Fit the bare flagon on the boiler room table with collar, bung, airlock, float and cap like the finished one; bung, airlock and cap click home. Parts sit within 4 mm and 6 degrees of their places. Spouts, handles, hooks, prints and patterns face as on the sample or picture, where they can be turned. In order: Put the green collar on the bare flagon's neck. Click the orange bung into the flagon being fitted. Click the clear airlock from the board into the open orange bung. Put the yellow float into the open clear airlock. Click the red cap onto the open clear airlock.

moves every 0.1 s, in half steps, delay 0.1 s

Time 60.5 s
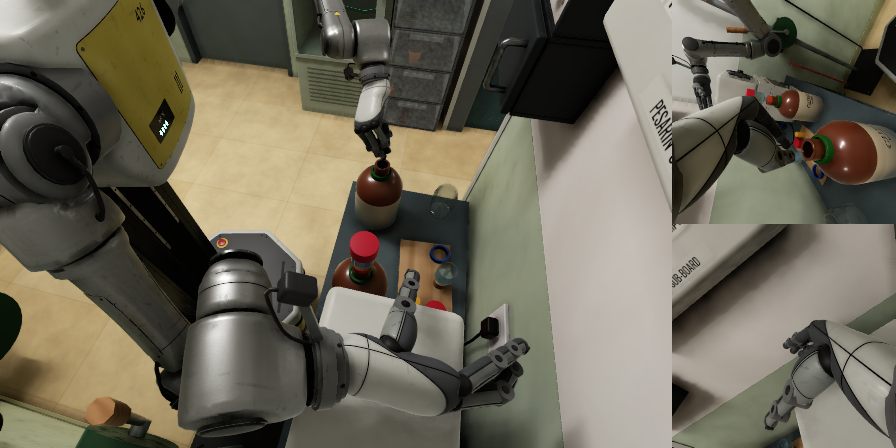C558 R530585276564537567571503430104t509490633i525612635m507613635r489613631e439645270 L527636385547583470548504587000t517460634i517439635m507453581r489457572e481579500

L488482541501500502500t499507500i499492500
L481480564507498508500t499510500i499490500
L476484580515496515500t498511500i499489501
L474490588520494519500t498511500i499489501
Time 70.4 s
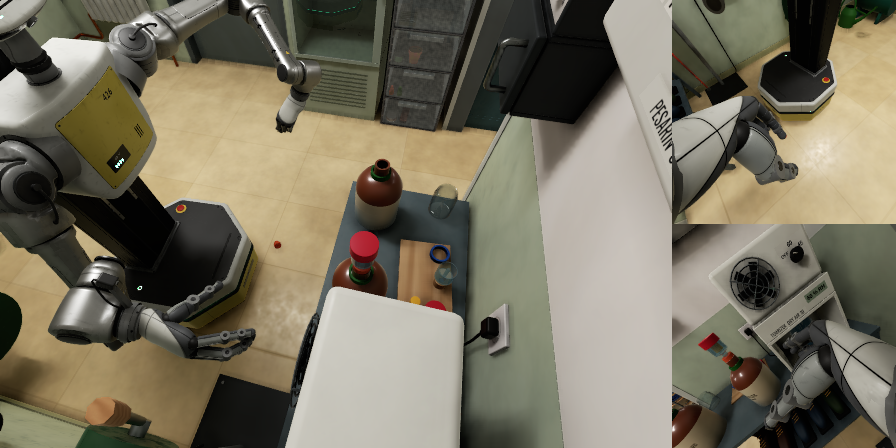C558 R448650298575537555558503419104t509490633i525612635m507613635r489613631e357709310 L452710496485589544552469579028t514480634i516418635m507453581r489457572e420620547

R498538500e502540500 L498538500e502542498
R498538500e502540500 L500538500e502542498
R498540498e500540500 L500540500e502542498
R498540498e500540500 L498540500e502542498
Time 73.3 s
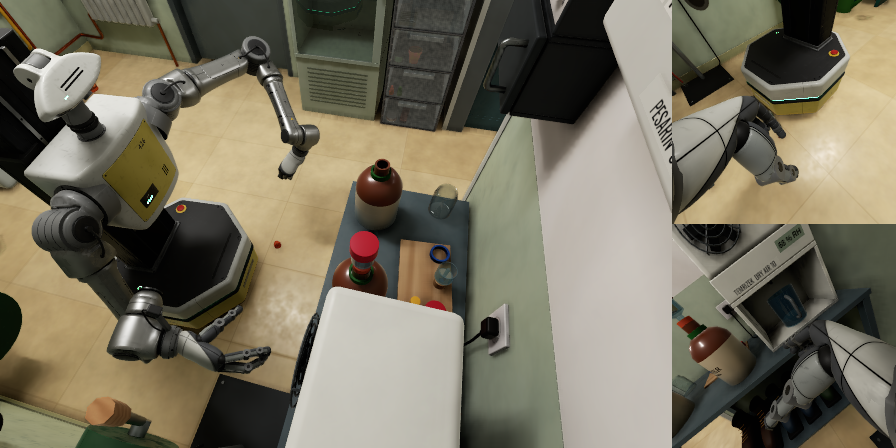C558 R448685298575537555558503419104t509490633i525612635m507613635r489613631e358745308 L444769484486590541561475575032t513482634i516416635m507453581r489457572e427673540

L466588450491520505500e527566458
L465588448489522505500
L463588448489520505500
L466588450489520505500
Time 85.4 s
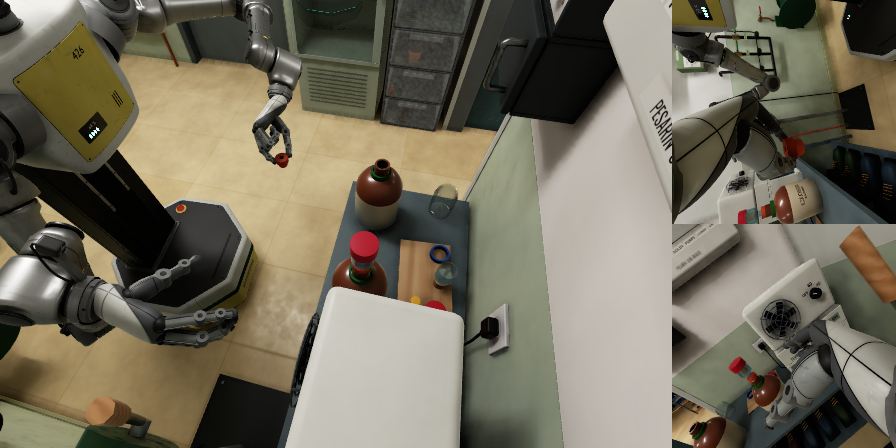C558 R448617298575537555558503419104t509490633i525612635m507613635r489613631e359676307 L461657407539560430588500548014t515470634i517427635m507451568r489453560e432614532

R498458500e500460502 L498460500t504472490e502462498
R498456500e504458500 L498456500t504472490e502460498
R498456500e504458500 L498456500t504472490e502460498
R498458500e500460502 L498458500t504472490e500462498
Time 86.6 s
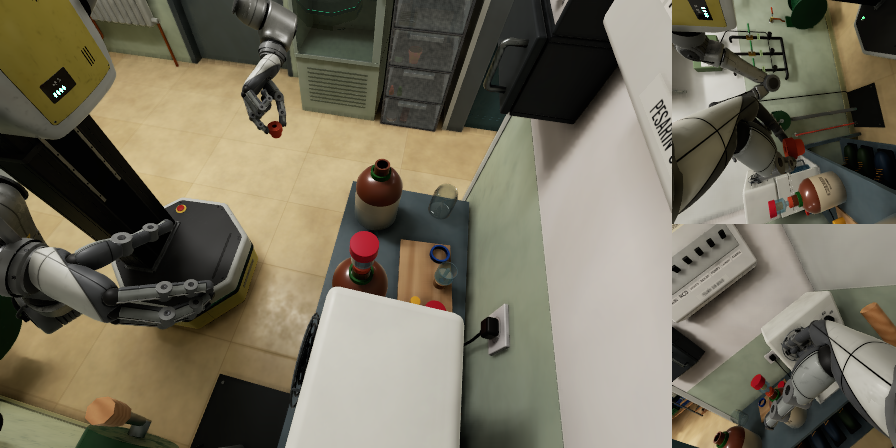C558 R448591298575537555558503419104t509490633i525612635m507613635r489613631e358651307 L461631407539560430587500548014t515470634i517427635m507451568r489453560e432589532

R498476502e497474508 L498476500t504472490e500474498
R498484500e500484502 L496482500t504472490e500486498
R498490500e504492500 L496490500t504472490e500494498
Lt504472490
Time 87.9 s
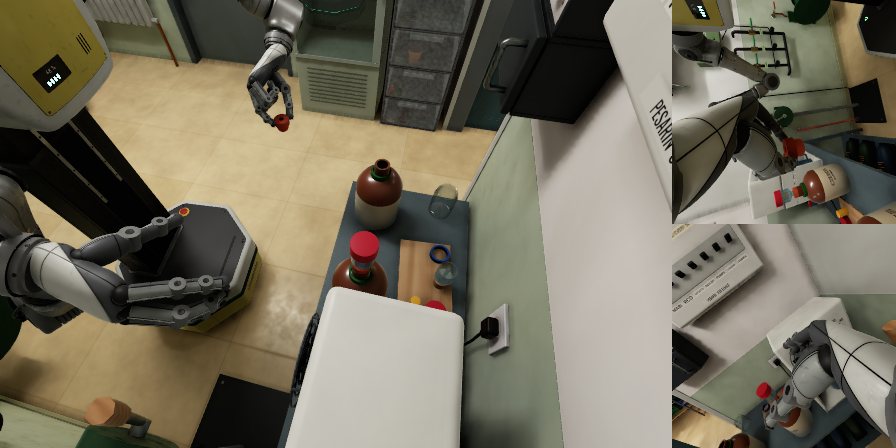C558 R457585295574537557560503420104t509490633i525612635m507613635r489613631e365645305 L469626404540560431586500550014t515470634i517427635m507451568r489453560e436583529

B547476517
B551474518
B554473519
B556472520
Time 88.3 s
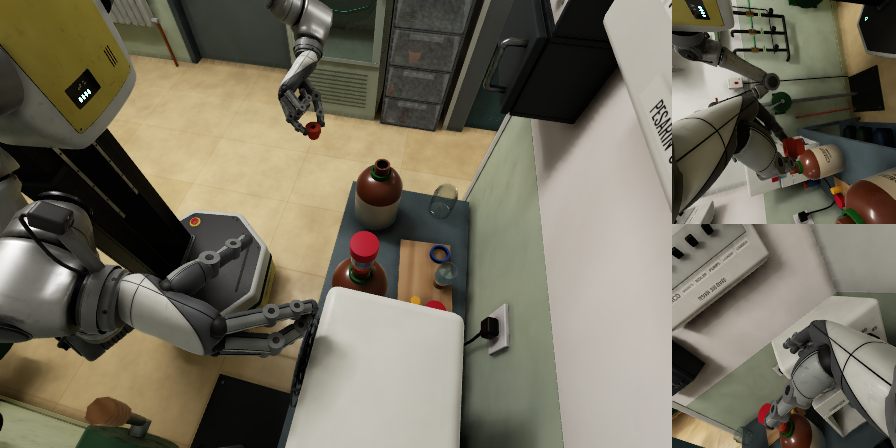C558 R486585286570537561565503424104t509490633i525612635m507613635r489613631e395645290 L491626396544560434583500555014t515470634i517427635m507451568r489453560e451583518

B556472519
B553473518
B549475518
B545477516
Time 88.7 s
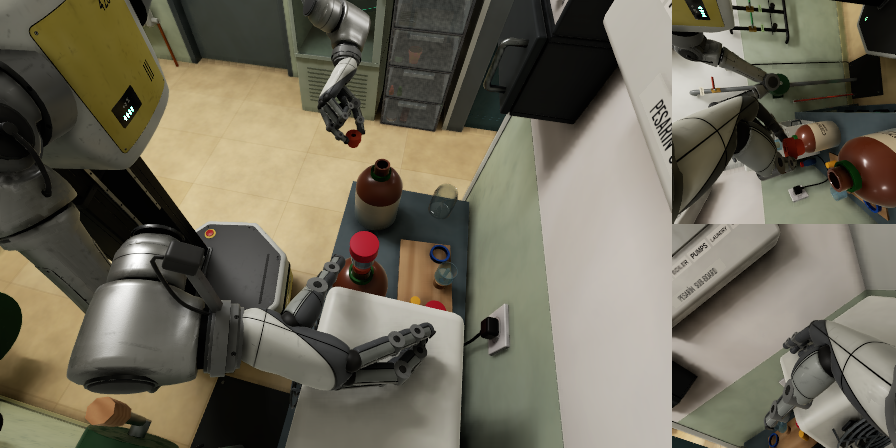C558 R515586279566537565569503428104t509490633i525612635m507613635r489613631e423645278 L513626389548560436580500560014t515470634i517427635m507451568r489453560e466583510

B539480514
B531484511
B522489508
B513493505
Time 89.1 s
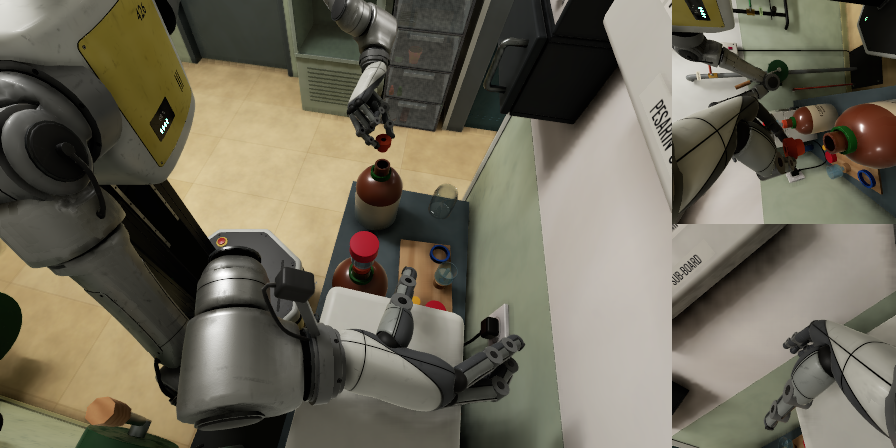C558 R532586276564537567572503430104t509490633i525612635m507613635r489613631e441645271 L527626386550561438578500563014t515470634i517427635m507451568r489453560e475583505

hold
hold
hold
hold
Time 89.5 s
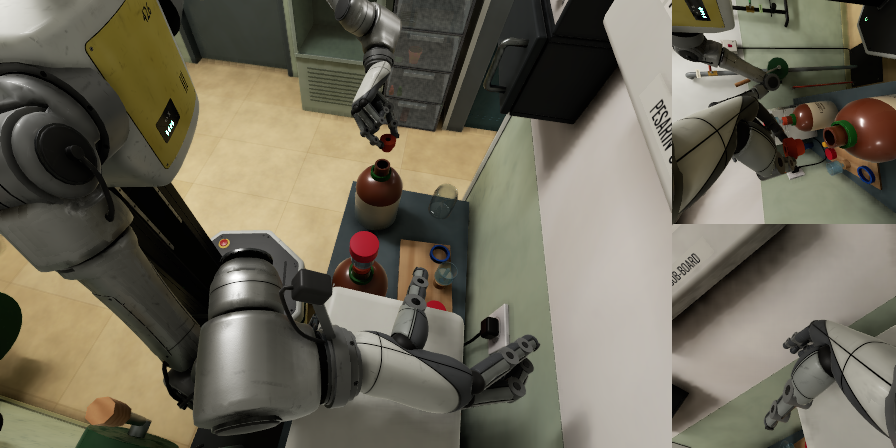C558 R532585276564537567572503430104t509490633i525612635m507613635r489613631e442645271 L527626386550560438578500563014t515470634i517427635m507451568r489453560e476583504

hold
hold
hold
hold
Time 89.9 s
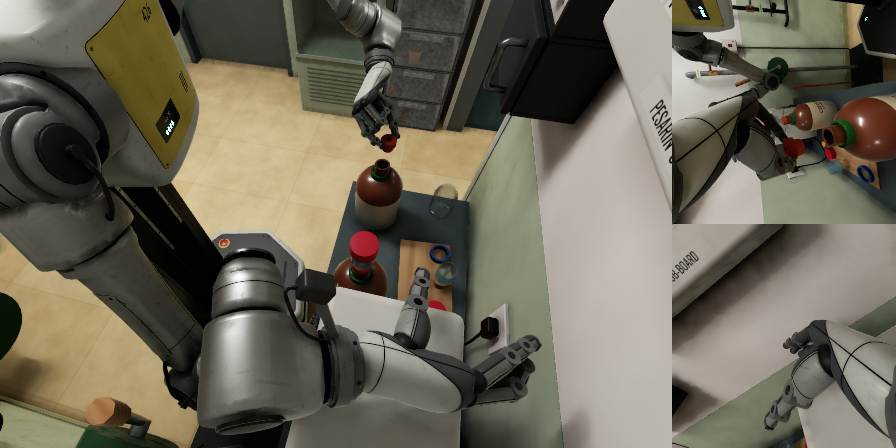C558 R533585276564537567572503430104t509490633i525612635m507613635r489613631e442645271 L527626386550560438578500563014t515470634i517427635m507451568r489453560e476583504

hold
hold
L494512500
L490526501500500502500
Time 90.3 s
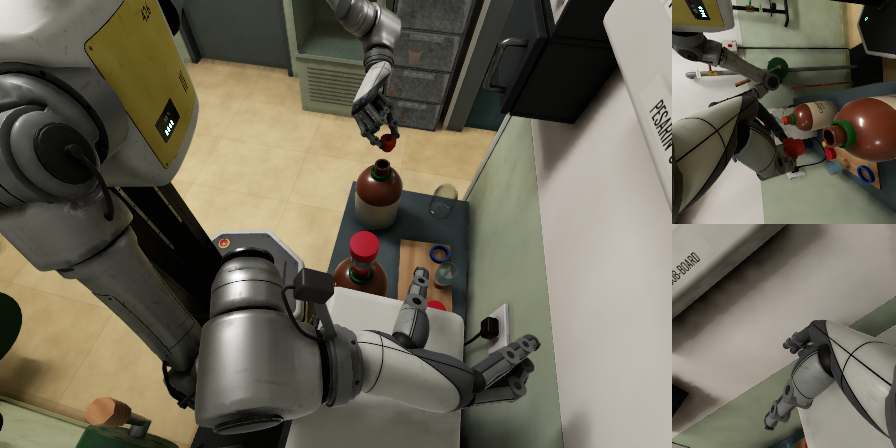C558 R533585276564537567572503430104t509490633i525612635m507613635r489613631e442645271 L527627386550560438578500563014t515470634i517427635m507451568r489453560e476584504

L492536502498500502500
L494542502
L496538500
L498526500
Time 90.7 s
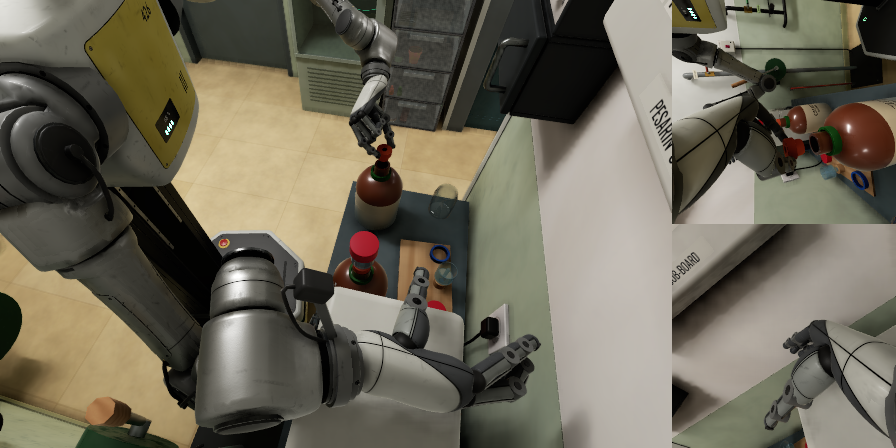C558 R533585276564537567572503430104t509490633i525612635m507613635r489613631e442645271 L526636386550560437578501563014t515470634i517427635m507451568r489453560e474590503

L498512500
hold
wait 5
L496498500
hold
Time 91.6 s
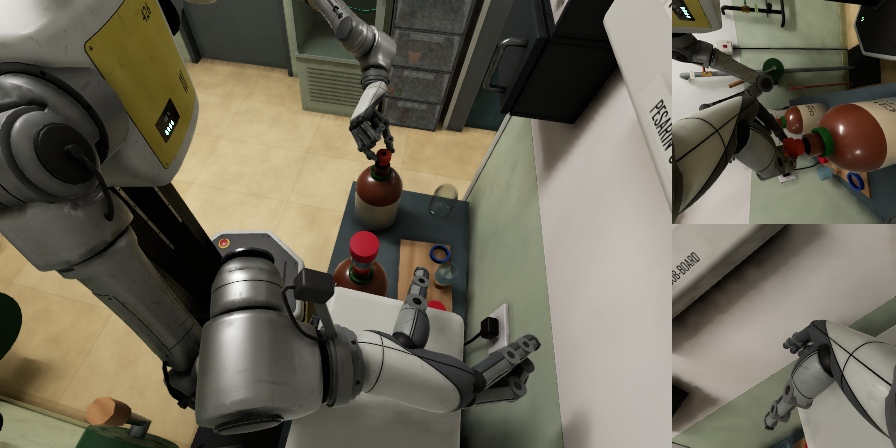C558 R533585276564537567572503430104t509490633i525612635m507613635r489613631e442645271 L526637386550560438578501563014t515470634i517427635m507451568r489453560e474590503

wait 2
L498500502
L498504502
L498508502
L498508500
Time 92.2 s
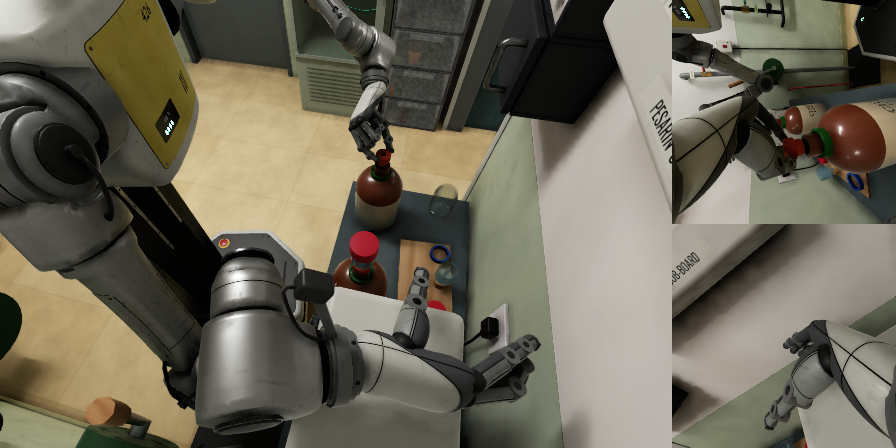C558 R533585276564537567572503430104t509490633i525612635m507613635r489613631e442645271 L526638386550560438578501563014t515470634i517427635m507451568r489453560e474591503

L498508500
L498508500
L498510500
L498510500
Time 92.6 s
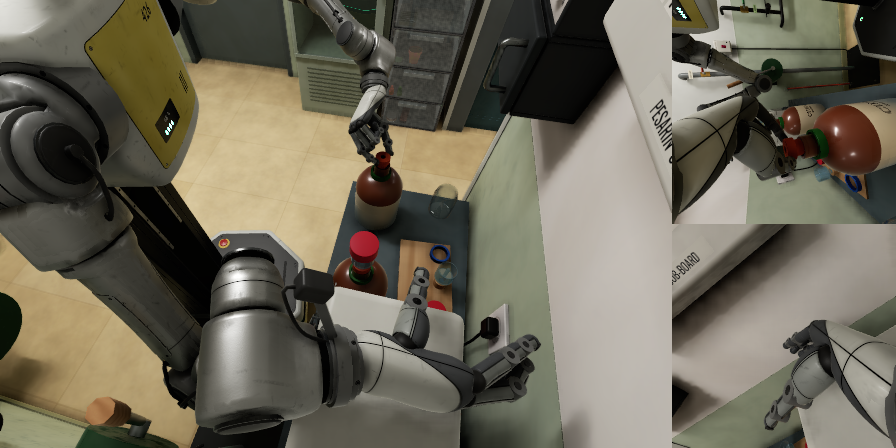C558 R533585276564537567572503430104t509490633i525612635m507613635r489613631e442645271 L526640386550560437578501563014t515470634i517427635m507451568r489453560e474592503

L498498500
hold
hold
hold
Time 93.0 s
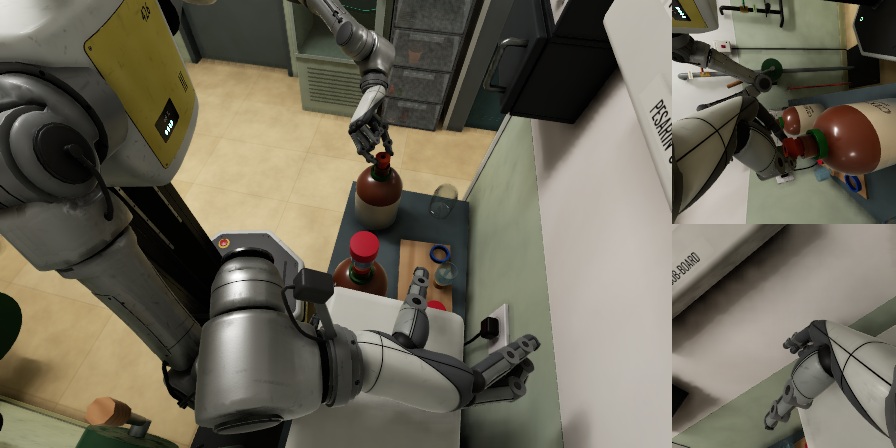C558 R533585276564537567572503430104t509490633i525612635m507613635r489613631e442645271 L526640386550560437578501563014t515470634i517427635m507451568r489453560e474592503

hold
hold
L500502502
Lt506467487i505533486
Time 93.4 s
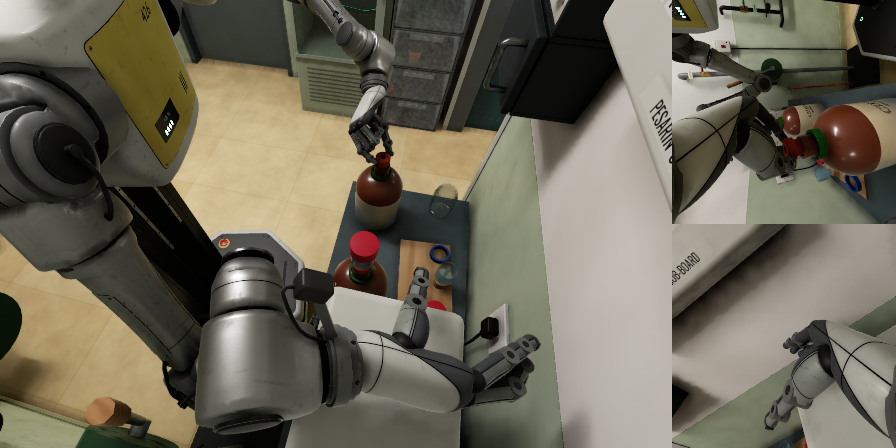C558 R533585276564537567572503430104t509490633i525612635m507613635r489613631e442645271 L526640386550560438578501563014t515470634i517427635m507451568r489453560e474592503

L500504500t506465486i505535485
L500508500t506465486
L498508500t506465486
L498510500t506465486
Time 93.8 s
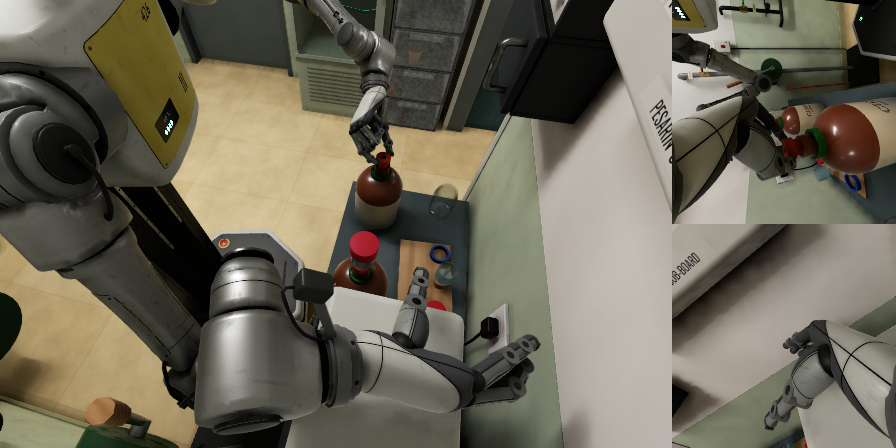C558 R533585276564537567572503430104t509490633i525612635m507613635r489613631e442645271 L526640386550560437578501563014t515469634i517427635m507451568r489453560e474593503

hold
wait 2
L498504500
L498498502
L498496500
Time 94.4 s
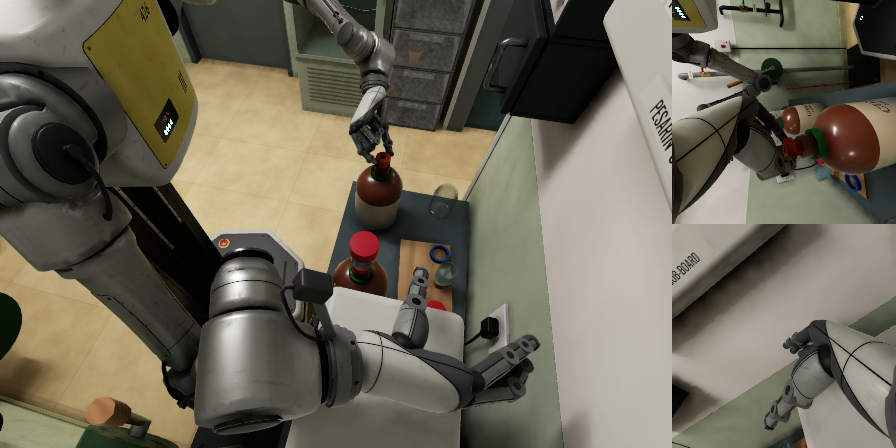C558 R533585276564537567572503430104t509490633i525612635m507613635r489613631e442645271 L526640386550560437578501563014t515469634i518427635m507451568r489453560e473593503

L500496500500500502500
hold
L498496500
hold
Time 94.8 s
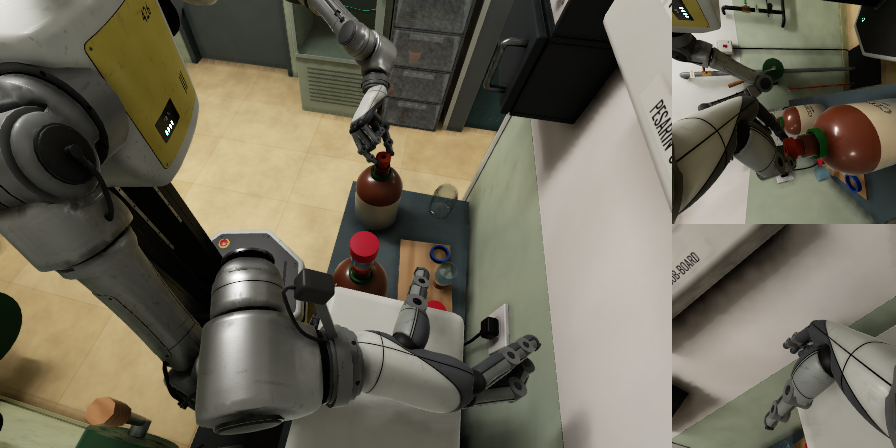C558 R533585276564537567572503430104t509490633i525612635m507613635r489613631e442645271 L526640386549560437578502563014t515469634i519427635m507451568r489453560e474593503

hold
hold
L498500500
L498504500
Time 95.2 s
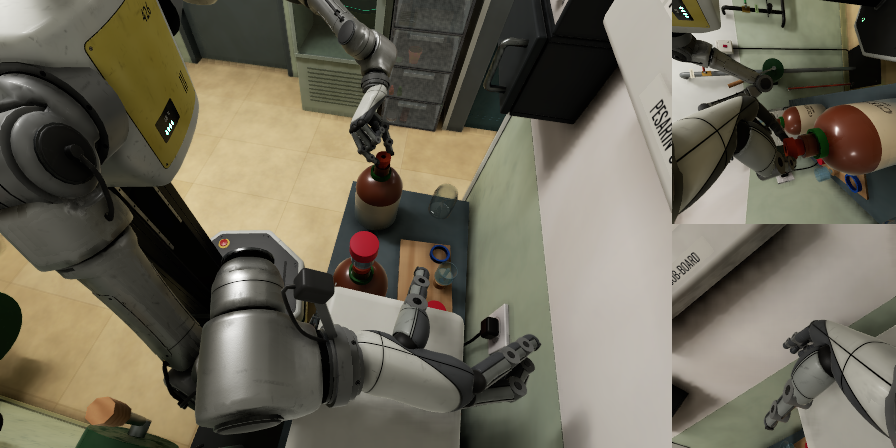C558 R533585276564537567572503430104t509490633i525612635m507613635r489613631e442645271 L526640386549560437578502563014t515469634i519427635m507451568r489453560e474593503

L498508500
L498510500
L498514500
L498496500
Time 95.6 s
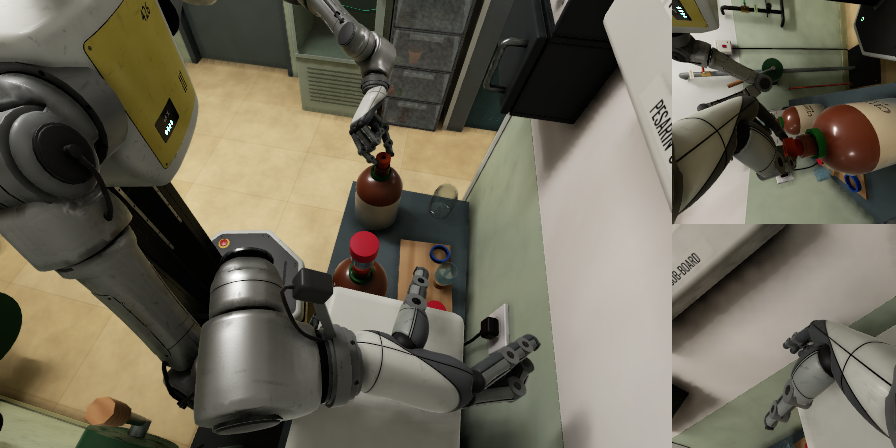C558 R533585276564537567572503430104t509490633i525612635m507613635r489613631e442645271 L526641386549560437578502563014t515469634i518427635m507451568r489453560e473594502

hold
hold
hold
hold
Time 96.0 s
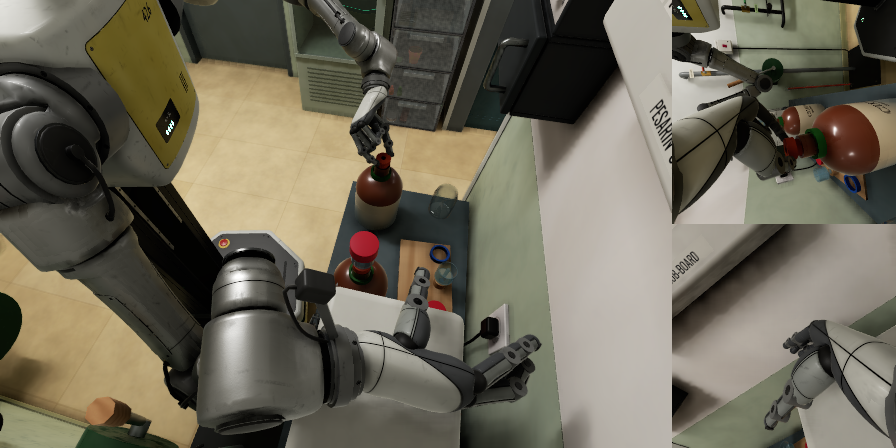C558 R533585276564537567572503430104t509490633i525612635m507613635r489613631e442645271 L526641386549561437578502563014t515469634i519427635m507451568r489453560e474593503

hold
L498500500t508463484i504537483
L498504500
L498508500
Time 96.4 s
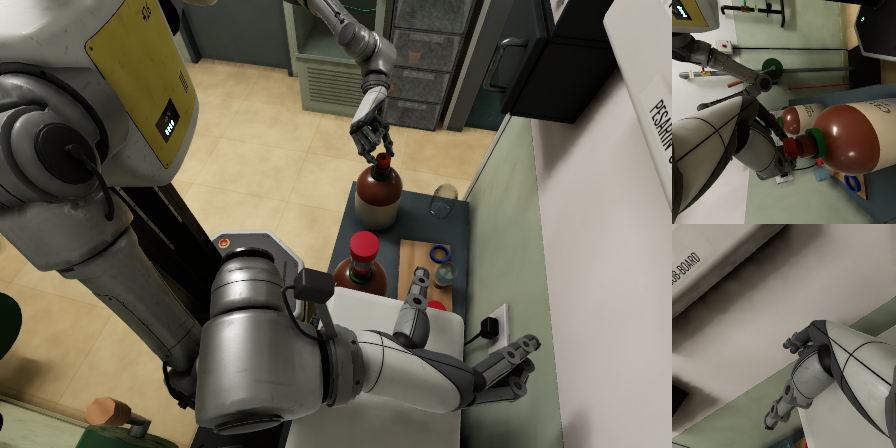C558 R533585276564537567572503430104t509490633i525612635m507613635r489613631e442645271 L526641386549560437578502563014t515469634i518427635m507451568r489453560e474593502

L496510500
L496510500
L498510498
hold
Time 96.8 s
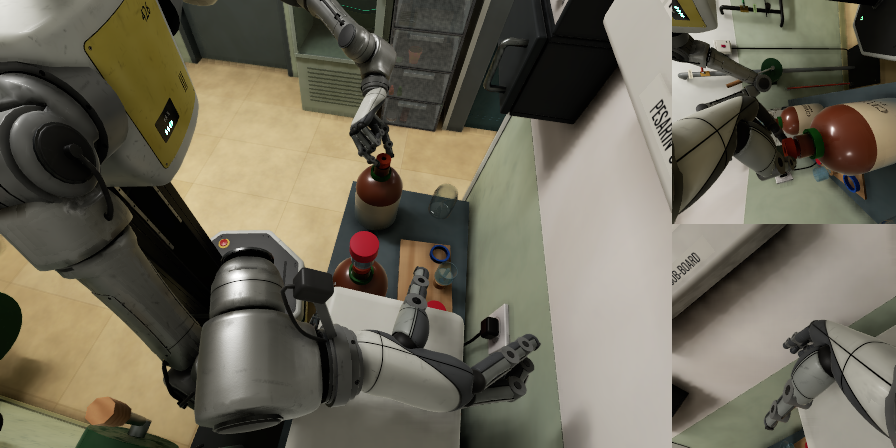C558 R533585276564537567572503430104t509490633i525612635m507613635r489613631e442645271 L526642386550560437578502563014t515469634i516428635m507451568r489453560e473594502

hold
L496508500
hold
hold
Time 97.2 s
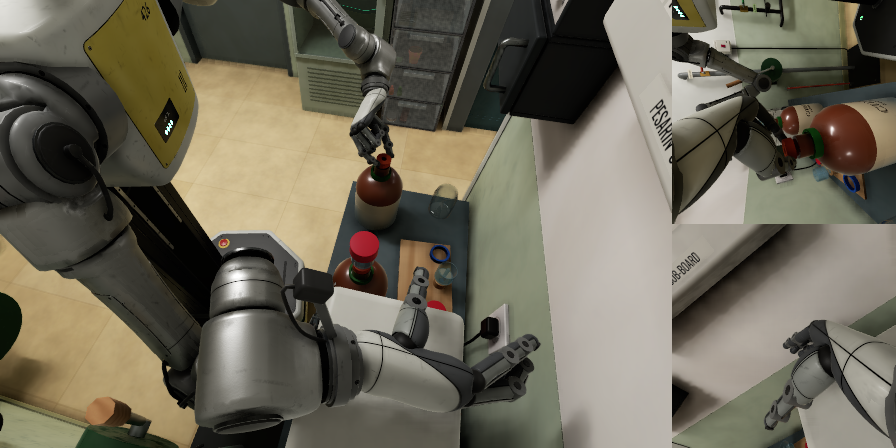C558 R533585276564537567572503430104t509490633i525612635m507613635r489613631e442645271 L526642386550560437578502563014t515470634i516428635m507451568r489453560e473594502

L498512498
L498514498
L496516500
L496518500
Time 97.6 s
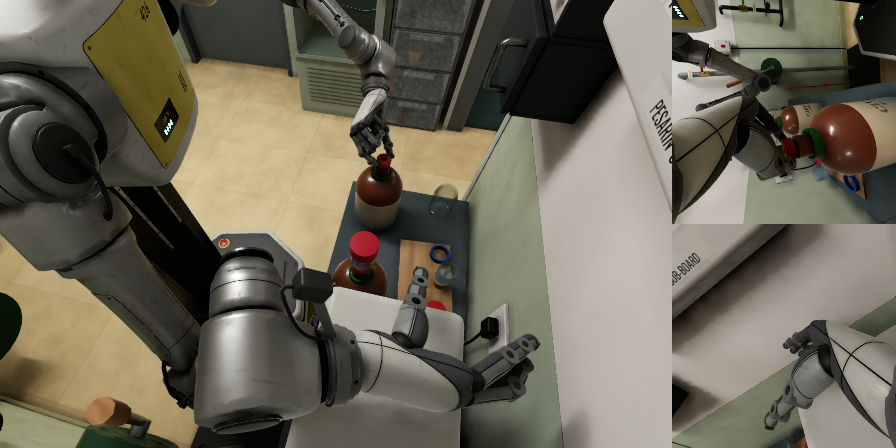C558 R533585276564537567572503430104t509490633i525612635m507613635r489613631e442645271 L526642386550560437578502563014t515470634i516428635m507451568r489453560e473595502

L498518498t505462483
L498518498502500502500t505462483
L498516500t505462483i507536484
Lt505462483
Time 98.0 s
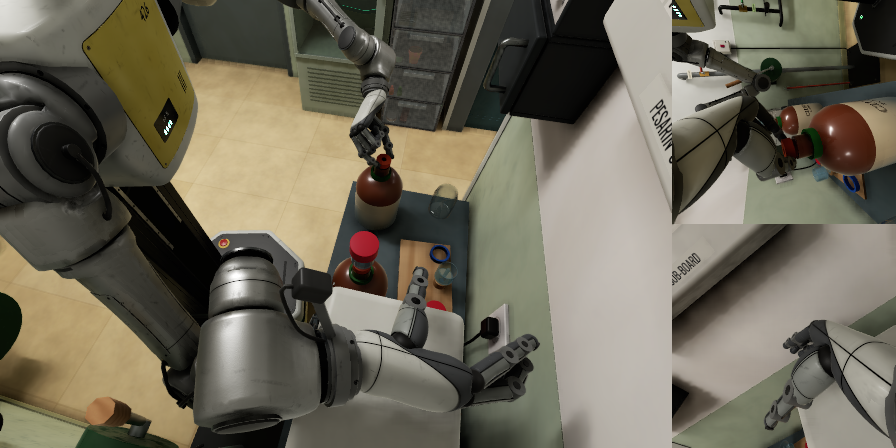C558 R533585276564537567572503430104t509490633i525612635m507613635r489613631e442645271 L526642386550560437578502563014t515470634i516428635m507451568r489453560e473595502

Lt505462484
Lt505462484
Lt505462484
L496510502t505462484
L496504502t505462484
L496500502t505462484
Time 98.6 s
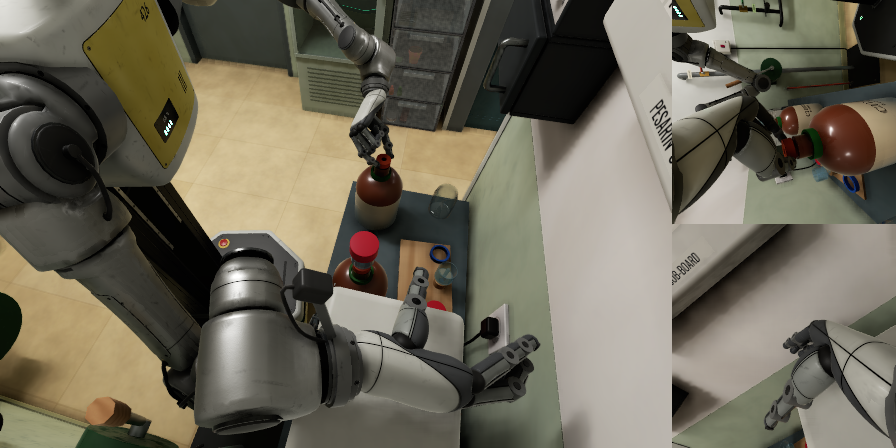C558 R533585276564537567572503430104t509490633i525612635m507613635r489613631e442645271 L526642386550560437578502563014t515470634i516428635m507451568r489453560e473595502

L496498502t505462484
Lt505462484
Lt505462484
Lt505462484
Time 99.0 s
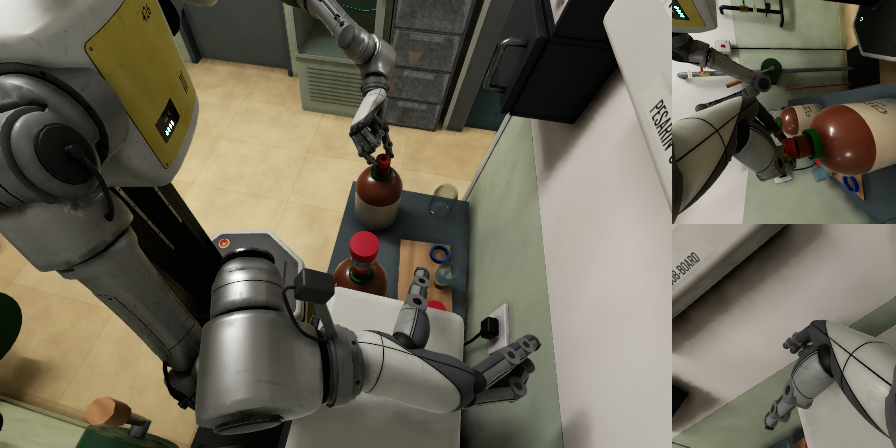C558 R533585276564537567572503430104t509490633i525612635m507613635r489613631e442645271 L526642386549560437578502563014t515470634i516428635m507451568r489453560e473594502

Lt505462484
Lt503470490i505528490
Lt501490498i502510498
Lt500501500i500499500
L498502500
hold
Lt500500499i500500499
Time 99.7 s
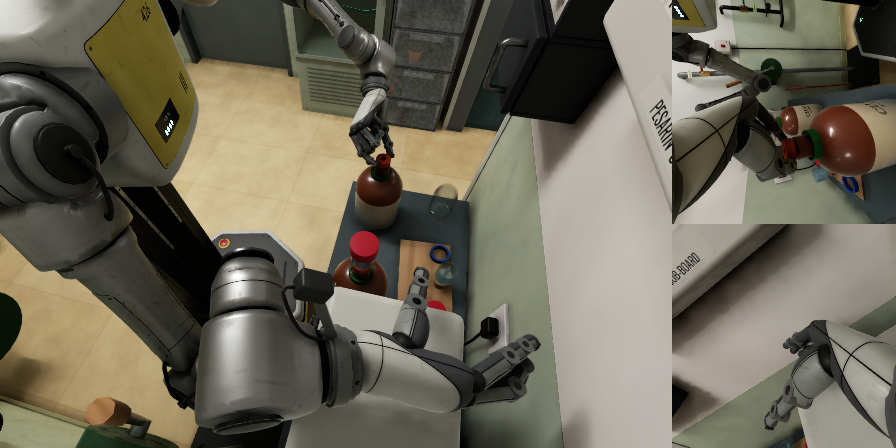C558 R533585276564537567572503430104t509490633i525612635m507613635r489613631e442645271 L526642386549561437578502563018t515472634i516425635m507451568r489453560e473595502

L498498500t500502500i500498500
L498488500504498502500t499508499i500493500m500501504r500501503
L498478500510496507500t498508500i500492501m500501506r500503506
L498478498517494513500t499505500i500495500m500500506r500503507
L500480496523492519500t500501500i501500500m500500507r500502507e539454486
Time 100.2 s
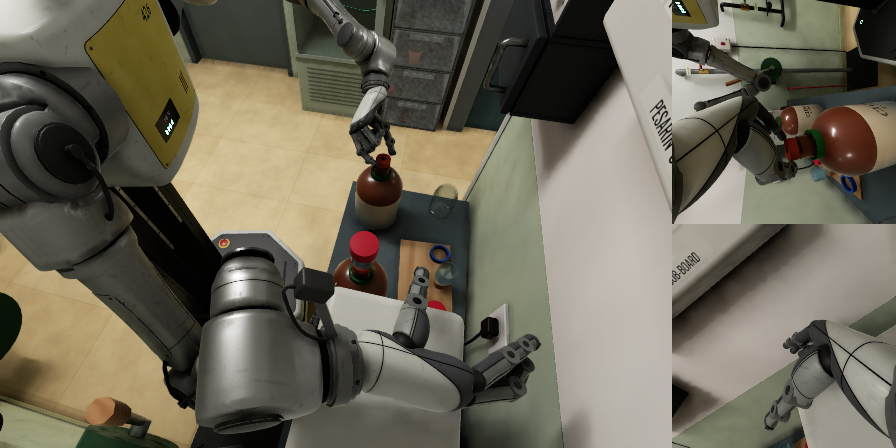C558 R533585276564537567572503430104t509490633i525612635m507613635r489613631e442645271 L526640386548565442576502565028t514480634i516418635m507453572r489455565e476590502

L500484496525490521500t500499500i500502500m499500506e543452480
L500484496525490521500m499501505r500500503e539462478
L498484494525490521500
L498484494525490519500r500500501
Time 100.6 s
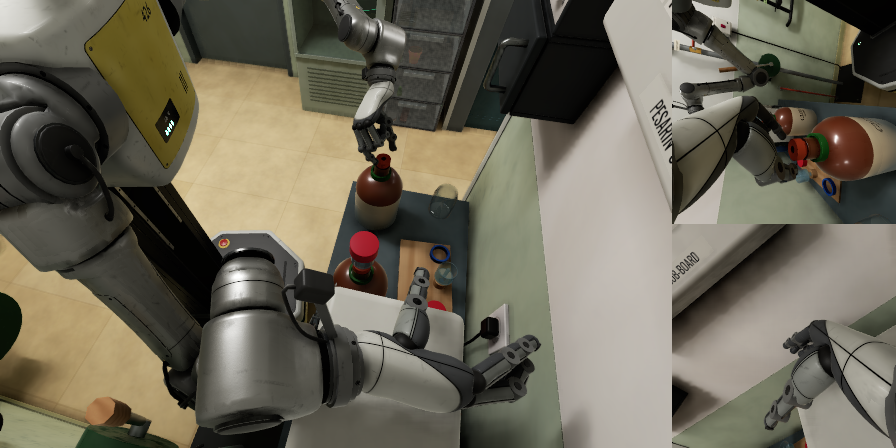C558 R533585276564537567572503430104t509490633i525612635m507613635r489613631e442645271 L526638386541580456572501570027t514479634i516419635m506453579r489457570e483582499

L498488496515494513500
hold
hold
hold
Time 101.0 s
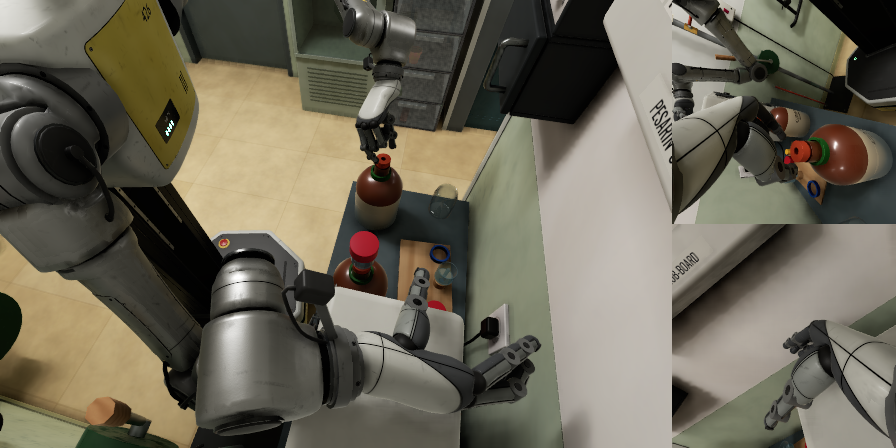C558 R533585276564537567572503430104t509490633i525612635m507613635r489613631e442645271 L526636386535588468568500573027t514479634i516419635m506453580r489457571e488578495

hold
hold
L498500498
hold
L498500500
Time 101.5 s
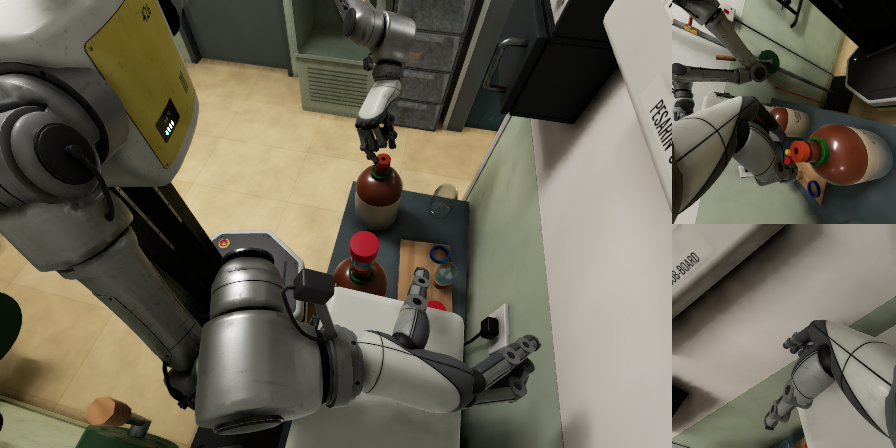C558 R533585276564537567572503430104t509490633i525612635m507613635r489613631e442645271 L526636386535588468568500573027t514479634i516419635m506453580r489457571e488579495

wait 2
L498500502i500501500
L498502500t500496500i500505500
Lt501493500i500508500
L498500500t501490501i500511500
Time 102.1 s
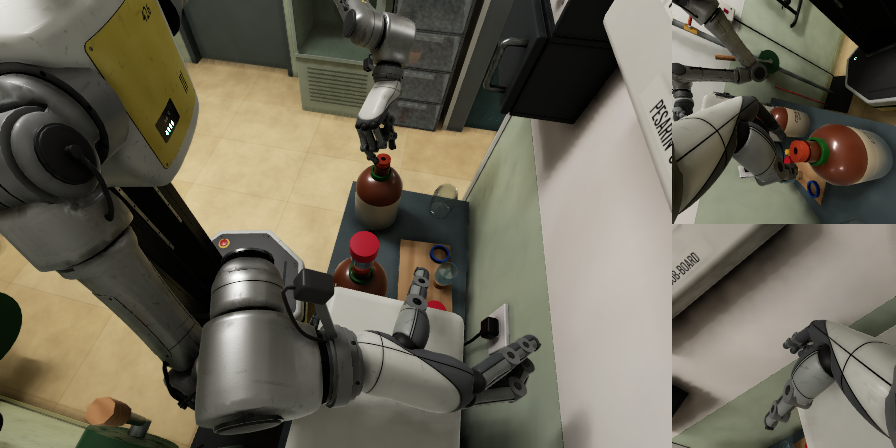C558 R533585276564537567572503430104t509490633i525612635m507613635r489613631e442645271 L526637386535588468568500573024t514477634i516422635m506453579r489457571e488579495

Lt502490501i501512500
L498500502t502491500i501512500
Lt501490500i500505500
L500500500t501496500i500505500
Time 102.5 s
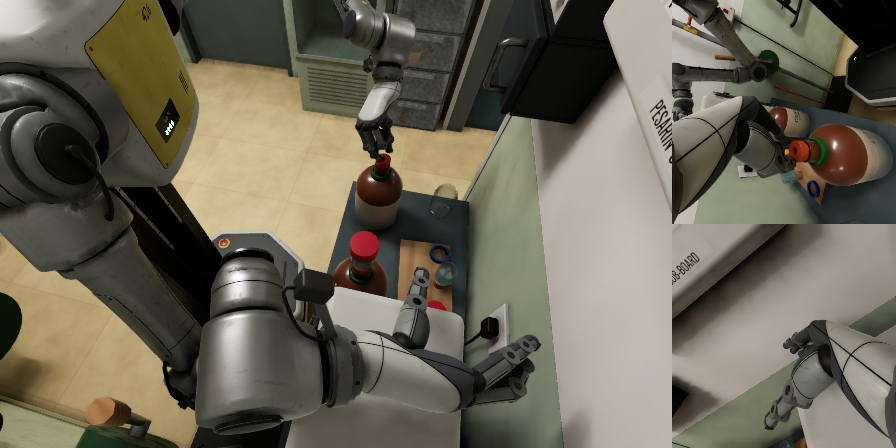C558 R533585276564537567572503430104t509490633i525612635m507613635r489613631e442645271 L526637386535588468568500573005t516466634i517436636m506453580r489457571e488579495

L500500500t500497500
L498500500t500498499i501504499
Lt500494498i501507498m500500497r500500497
Lt500500499i500501500m500500501r500500501
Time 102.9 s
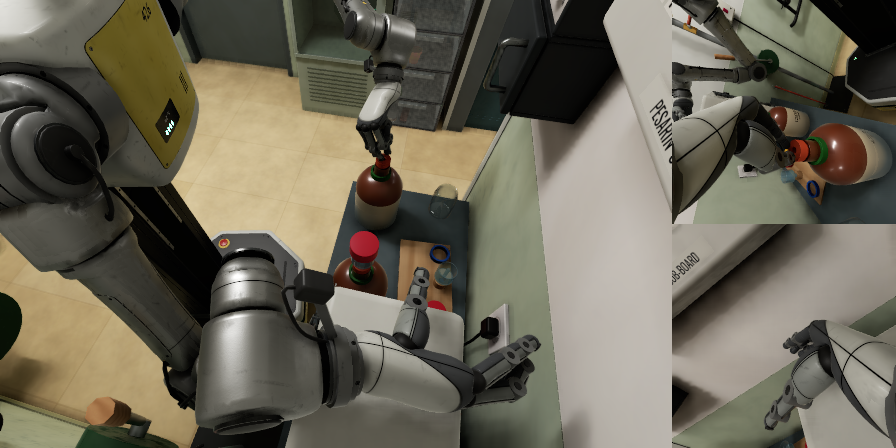C558 R533585276564537567572503430104t509490633i525612635m507613635r489613631e442645271 L526637386535588468568500573000t517461634i518440635m506453580r489457571e488579494

Lt500497499i500503499m501500500r500500499
Lm500500498r500499498
L498500500t500497500r500500497
L498506500t500498500m500500496r500500497
L498512502t500498500i500501500m500500497r500500497
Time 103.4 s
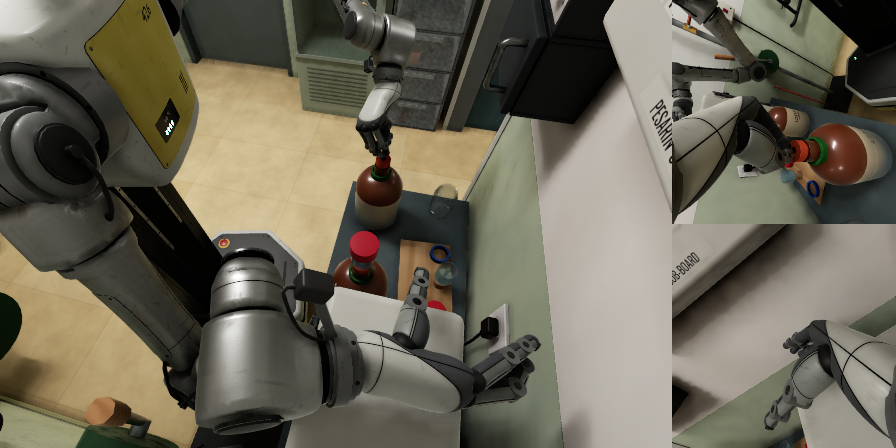C558 R533585276564537567572503430104t509490633i525612635m507613635r489613631e442645271 L526637386535588468568500573000t517458633i518443634m506453577r489456568e488580494

L498516502t499503501i499495501m500500502r500500504
L500522500i499495502m500500502
L500528500502500502500i499494502m500500502
L500532502t499504502i499493503m500500502
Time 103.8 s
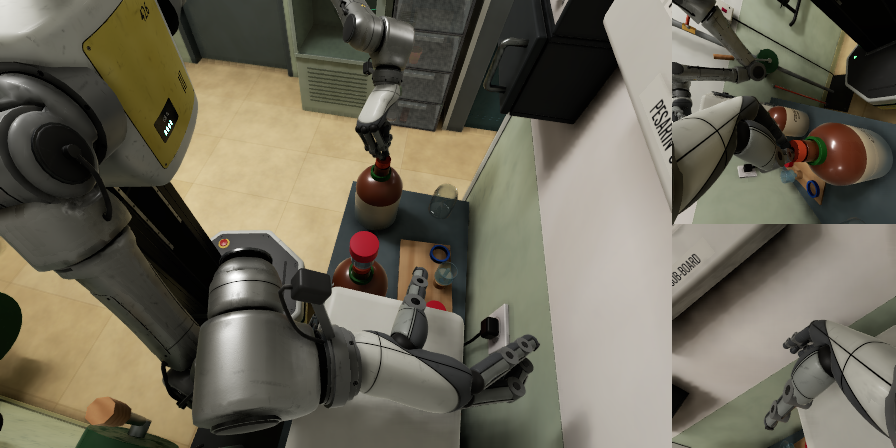C558 R533585276564537567572503430104t509490633i525612635m507613635r489613631e442645271 L526638385535588467568500573000t517458633i518444634m507453577r489456571e488581494

L500530502i499492503
L500528500t499505502i499491503m500500502
Lt499506501i499490502m500500502
Lt499507501i498489502
